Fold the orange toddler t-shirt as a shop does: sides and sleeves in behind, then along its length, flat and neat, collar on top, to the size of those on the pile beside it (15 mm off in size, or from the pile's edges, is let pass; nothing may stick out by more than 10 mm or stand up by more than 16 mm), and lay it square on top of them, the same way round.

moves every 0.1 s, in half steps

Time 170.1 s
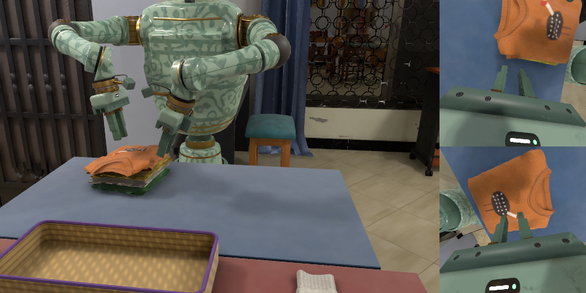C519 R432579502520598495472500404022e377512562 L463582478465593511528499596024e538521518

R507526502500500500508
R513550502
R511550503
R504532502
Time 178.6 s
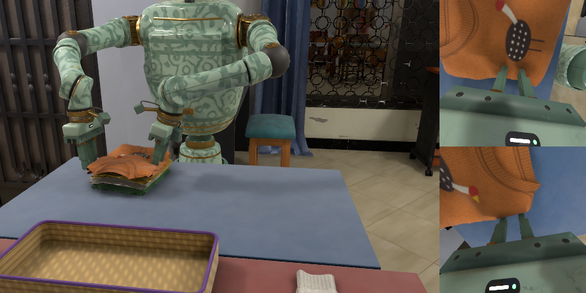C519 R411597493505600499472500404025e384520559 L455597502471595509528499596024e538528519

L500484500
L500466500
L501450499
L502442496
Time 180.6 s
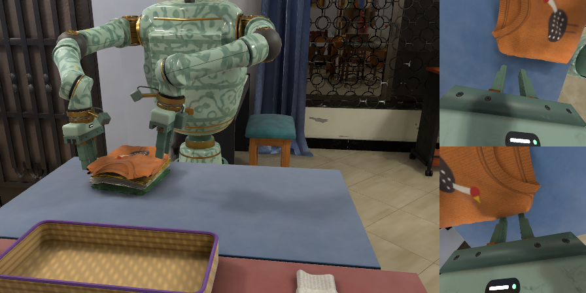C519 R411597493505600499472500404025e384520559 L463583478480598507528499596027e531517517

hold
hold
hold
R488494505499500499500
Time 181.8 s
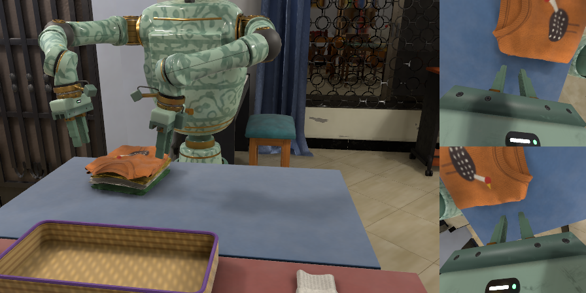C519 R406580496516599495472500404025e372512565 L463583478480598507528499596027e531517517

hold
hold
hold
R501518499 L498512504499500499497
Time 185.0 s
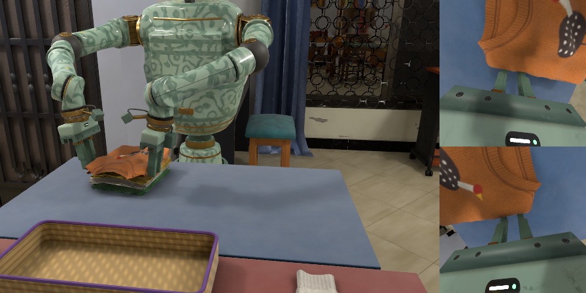C519 R410597494517599495472500404022e378522562 L456597483483598505528500596022e523525519

R480498508
R486506505
R493514501
R497518500
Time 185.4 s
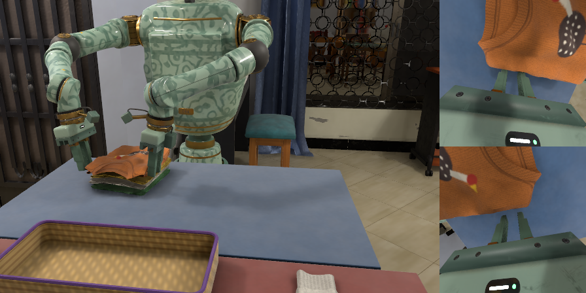C519 R408599495517598496472500404022e377523563 L456597483483598505528500596022e523525519

R500516500
R503510500
R507502499
R511498498
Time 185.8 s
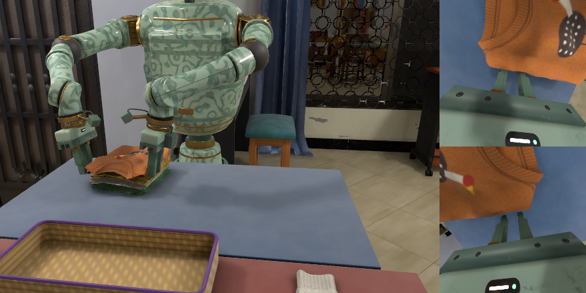C519 R409601494517598496472500404022e378524563 L456597483483598505528500596022e523525519

R511498498
R511500498
R510500499
R511498498
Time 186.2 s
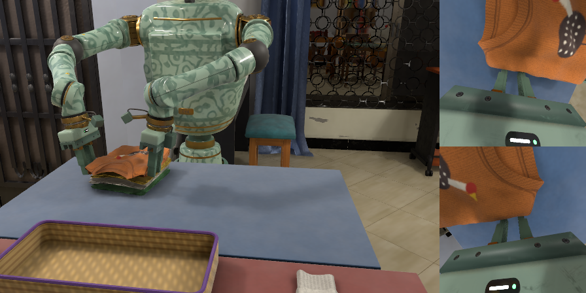C519 R411601494517599496472500404022e379525562 L456597483483598505528500596022e523525519

R511494498
R510494499
R509496498
hold
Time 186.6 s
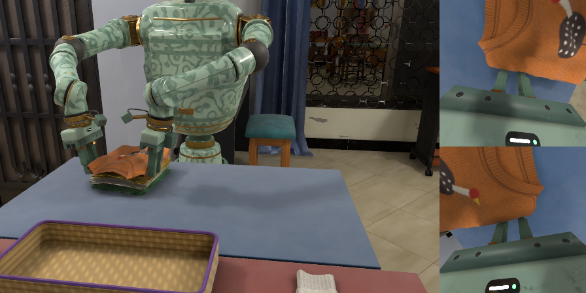C519 R413600493517599496472500404022e381524561 L456597483483598505528500596022e523525519

R503498500
hold
hold
R503496500
R503496500500500503500
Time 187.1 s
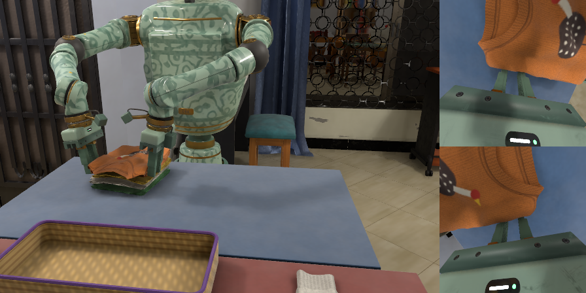C519 R413600493517599496472500404022e381524561 L456597483483598505528500596022e523525519

R506496500 L499498501
hold
R497496503 L504498499
R488496505 L511498498
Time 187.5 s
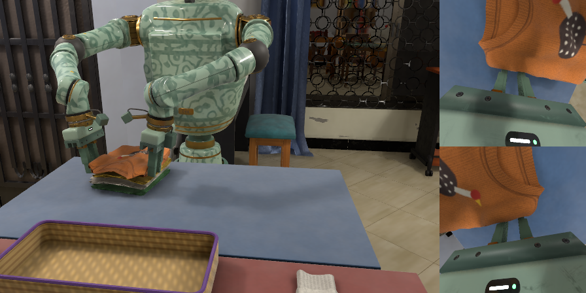C519 R413600493515599496472500404022e381524561 L456597482483598505528500596022e523525519

R486496505 L516498496
R486498505499500499500 L516498496
R483498505 L516496496
R484494506500500497503 L516494496500500500503
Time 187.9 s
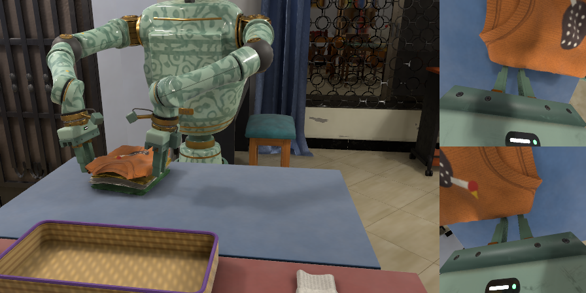C519 R410599494516599495472500404022e378524562 L459597481483598505528500596023e526524518

R487472507 L514476498
R487450507500500500500 L516458499500500500503
R488440508 L516448499
R488440511500500500505 L516448499
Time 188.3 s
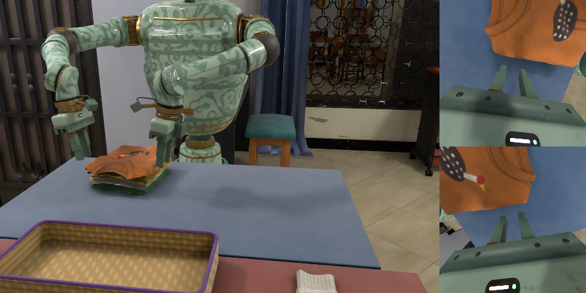C519 R407591495517598495472500404025e374518564 L462590481483598505528500596028e530520517

R490440509 L514446498
R488444508 L513450499
R493466507 L508468500
R497486503 L503488500501500499503
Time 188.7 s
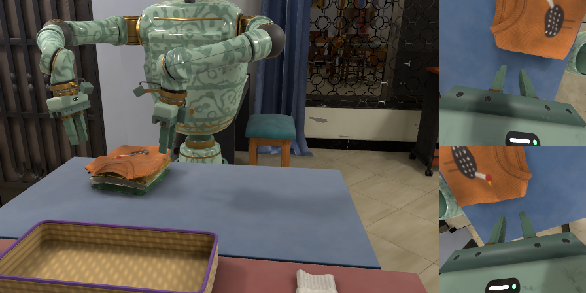C519 R405580497517598495472500404030e370512566 L465580480483598505528500596028e534514517

hold
hold
hold
hold
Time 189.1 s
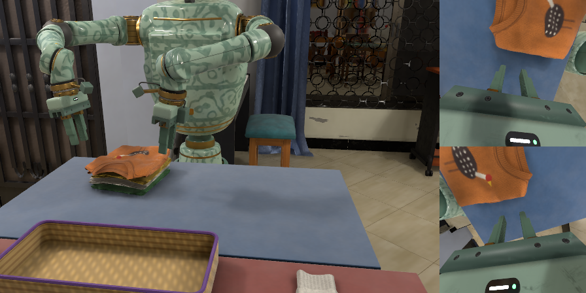C519 R405580497517598495472500404030e370512566 L465580480483598506528499596031e533514517

R508492517500500500503 L502492517
R517486533500500500505 L503484536500500500504
R522478545 L504478548
R525474551500500500503 L505476555500500500503
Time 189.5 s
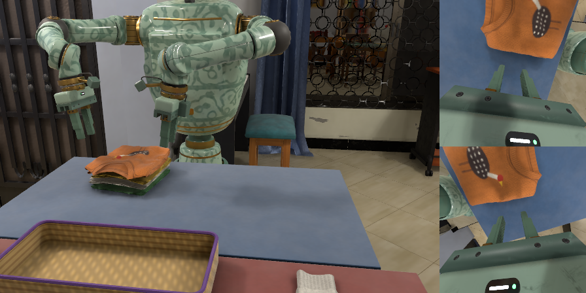C519 R408578502516598495472500404035e367510569 L465578486483598506528499596035e537513517

R526474555 L506476557
R526476552 L506476554
R525478548 L505476550
R520480539 L504480543
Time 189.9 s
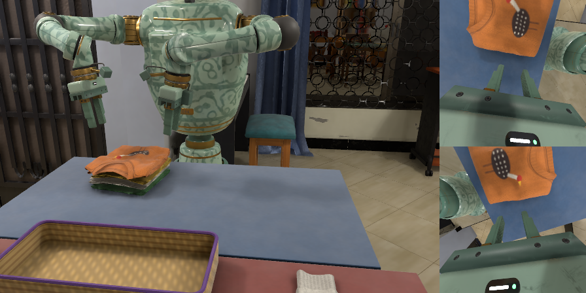C519 R414572514516599495472499404038e362507574 L466572499483598505528500596038e543509517

R512488525 L503490527
R504496510501500499503 L502496509500500500503
hold
hold
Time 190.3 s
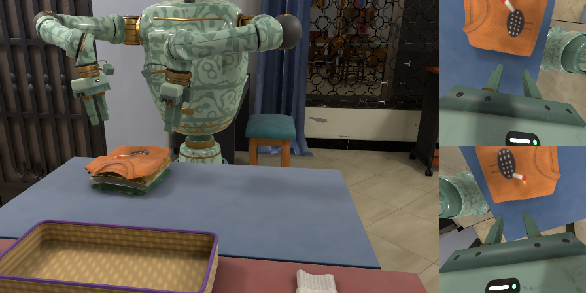C519 R414571516517598495472500404041e360506575 L467572501483598505528500596041e545509518

hold
hold
R515510502499500499493 L480510494501500504497
R531520504499500496487 L460520486501500507500
R539524507499500493500 L450524484502500509500
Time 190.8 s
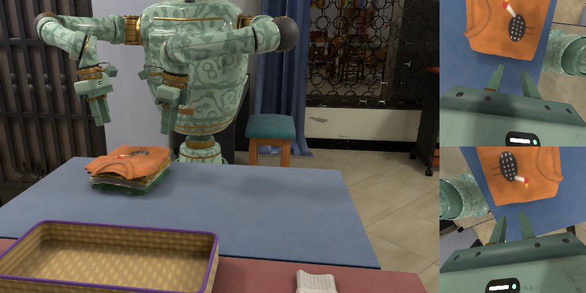C519 R416573516518598495472500404028e361507574 L464573500482598506528499596038e541511517

R539522507498500491494 L450522484502500509495
R538522509496500493500 L453522484501500510500
R536522507497500494494 L453522484501500510500
R538522506497500494500 L453522484502500511500
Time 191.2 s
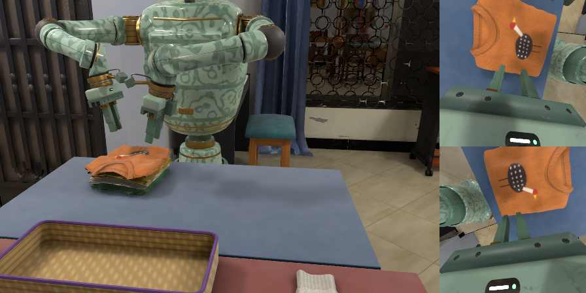C519 R425579518523597493472500404016e363512573 L452579496475596508528499596033e533516517

R535522506499500493500 L455522484502500509500
R528526507 L467526487500500506500
R517530504499500499500 L478528493500498503497
R513532502 L486530497
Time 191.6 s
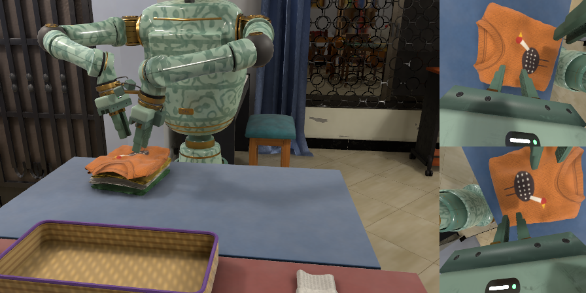C519 R431584519526596493472500404016e365516571 L445584493471595510528499596030e526521518

R511530503 L487530498
R507530502 L492528500
R501526501 L497526500
R500524500 L499526501
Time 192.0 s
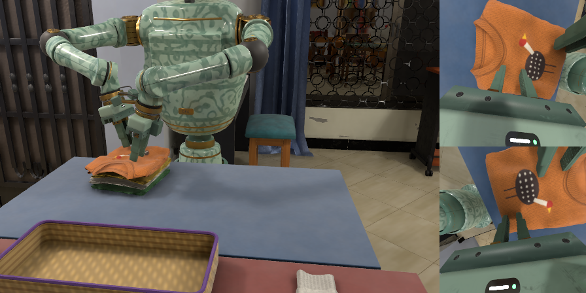C519 R433591519526596492472500404016e366520570 L443591492471595510528499596030e523525519

R500524500 L500526500
R500526500 L500526500
R501524501 L501524501
R503514500 L500516503
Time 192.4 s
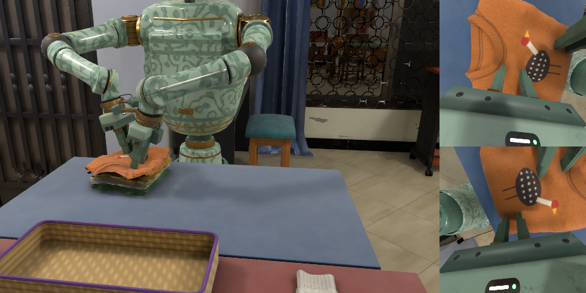C519 R433596519526596492472500404016e367523570 L443596492470595509528499596030e522528519

R500504500
hold
hold
hold
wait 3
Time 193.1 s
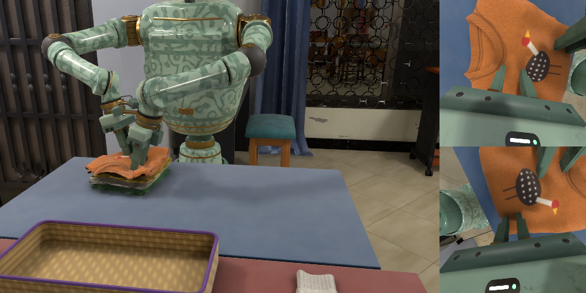C519 R433597519526596492472500404016e367523570 L443597492470595509528499596030e522528519

R500484500 L500486500
R500468500500500500503 L501470501
R493456501 L503458503
R484454504 L504456507
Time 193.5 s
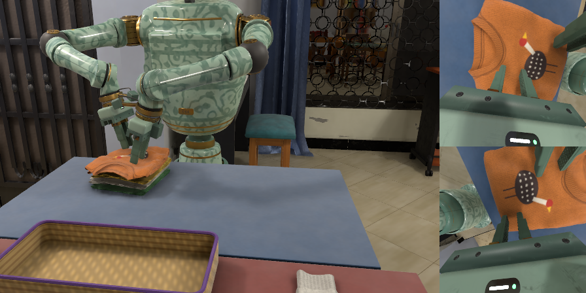C519 R432590519526596492472500404019e366520571 L443591493470595509527499596030e523525519

R480452505501500501500 L502458509
R477454505501500504508 L505462512
R469460504 L510474526
R460472504501500504506 L514490542500502497500
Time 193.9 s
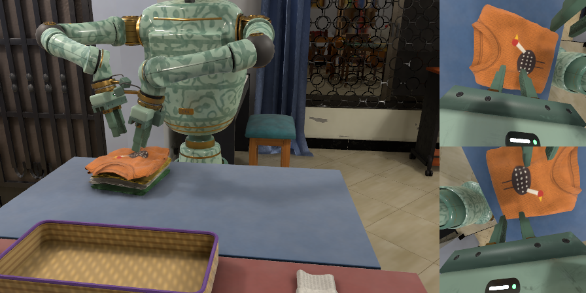C519 R426581520524597493472500404033e362514573 L445584497471595509528499596030e527521518

R456476502501500504500 L515500552499502496500
R455476504501500504507 L515502552
R455476504501500504500 L516500550500500497500
R459478503503500506500 L515502549500500497500
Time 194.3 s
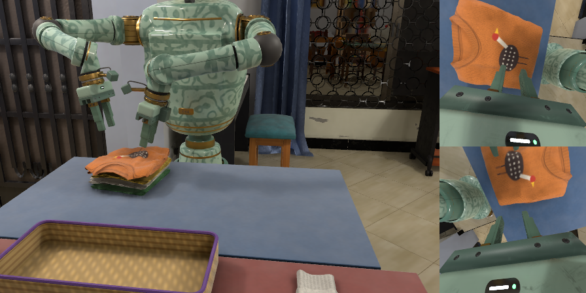C519 R416576520521598493472500404040e358510577 L448584507473596508528500596030e532520517

R472486502 L512518540
L507534529
L502534514
L498526504
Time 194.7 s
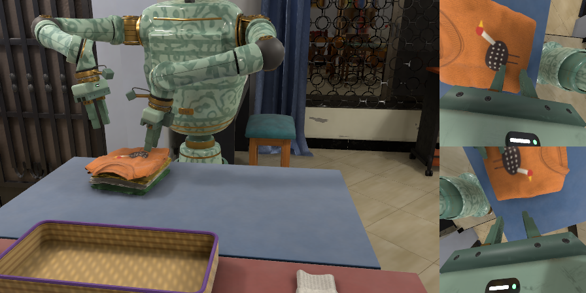C519 R414575520520598494472500404040e357509579 L449591512473596508528500596030e534523518

L499522501
L500524500500500500497
L500524500
L500522500
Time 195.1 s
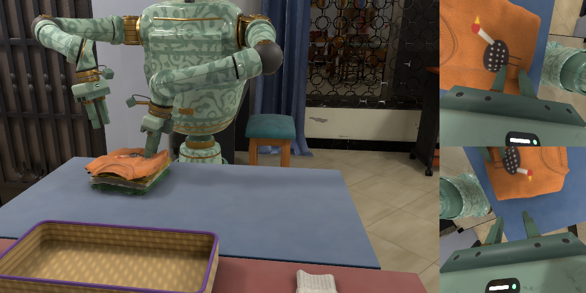C519 R414575520520598494472500404040e357509579 L449595512473596508528499596027e533526518

L500516500
L500508500
L500486500
L503468500500500500504
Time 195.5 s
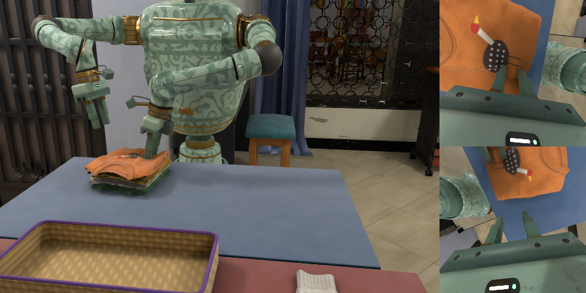C519 R414575520520598494472500404040e357509578 L448595512473596508528500596029e533526518

L509458498499500499500
L512456495499500496500
L514456495
L516456494500500497504
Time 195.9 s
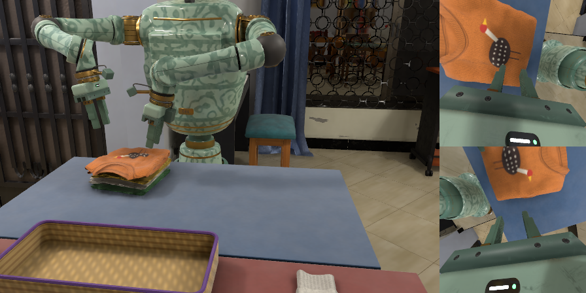C519 R414575520520598494472500404040e357509578 L451587511475597508528500596031e535520517

L517456492500500497500
L514458495500500497500
L509474498
L504490499499500499500
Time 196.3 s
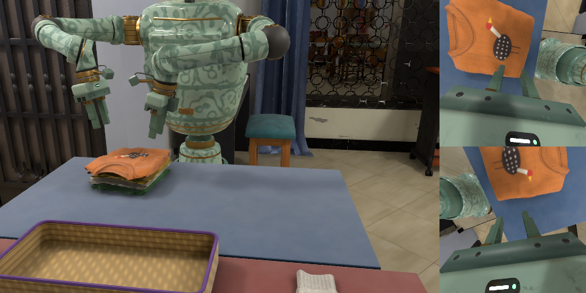C519 R414575520520598494472500404040e357509579 L454579510477597508528499596035e537515517

hold
hold
R498488507500500500508e495486507 L511488498500500500510
R495480513500500500520 L524476497500500500523
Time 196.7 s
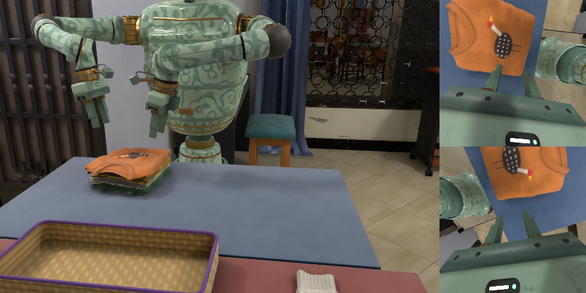C519 R413575521520598494472500404041e357508579 L454578509477597507528500596043e538515517

R492472515 L534466496500500497500
R491470517500498500512 L538464495500500497513
R491468517 L539462492500500497500
R492470518500500500508 L539464492500500497509
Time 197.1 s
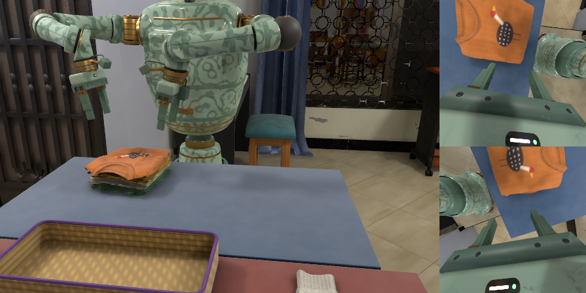C519 R411568524520598494472500404080e355504582 L463570508479597507528499596080e545510518

R494472517 L537466493499500496500
R494476514 L531472496
R497486508 L517484498
L506494500
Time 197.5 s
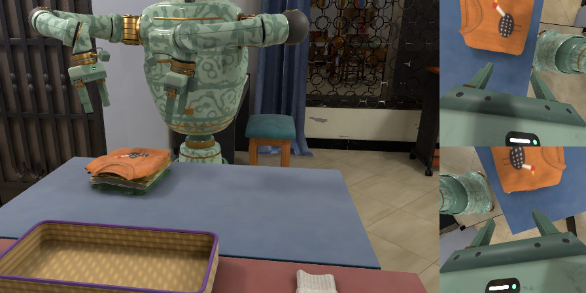C519 R410564526520598494472500404080e353502585 L468566507480598506528500596080e550506519

hold
L500498500
R499496501500500500506 L503496500500500500507
R493486507 L515486502
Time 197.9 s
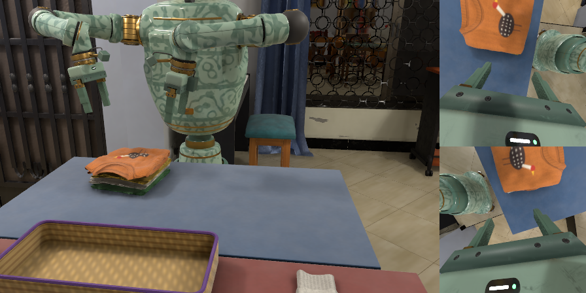C519 R410564526520598494472500404086e353502585 L469565507480598506528499596087e550506519

R484474512500500500511 L530474503500500500508
R478464517 L542462505
R477460519500500500508 L548456505500500500509
R475458520 L551456502
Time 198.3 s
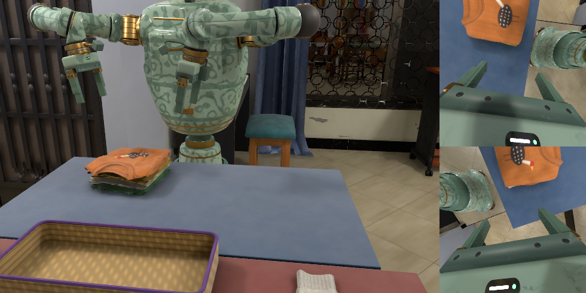C519 R406557529520598494472500404103e350499590 L477558507480598506528500596104e558502521

R475460520500500500507 L549456503500500500506
R477464516 L545460505
R481470515 L537466504
R488482508 L523480501
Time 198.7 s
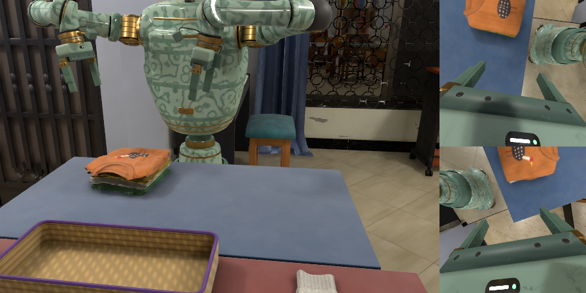C519 R401549533520598494472500404110e348496595 L487549508480598506528500596110e566498525

hold
hold
R501500501
hold
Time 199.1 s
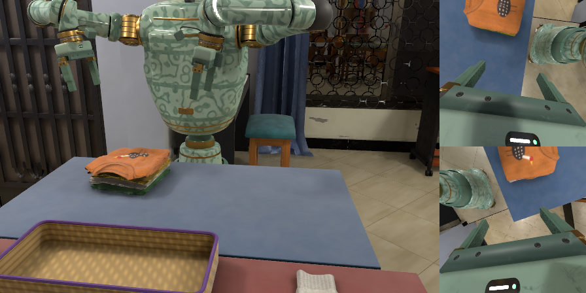C519 R401549533520598494472500404110e348496596 L487549508480598506528499596110e567498526

hold
hold
hold
hold
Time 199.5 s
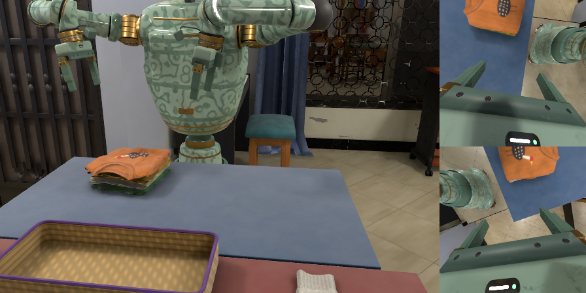C519 R401549533520598494472500404110e348496596 L487549508480598506528500596110e567498526

hold
hold
hold
hold
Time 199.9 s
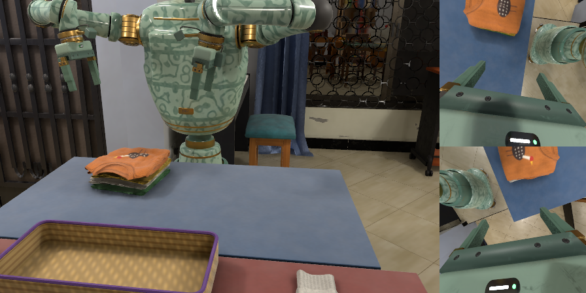C519 R401549533520598494472500404110e348496596 L487549508480598506528500596110e567498526

done
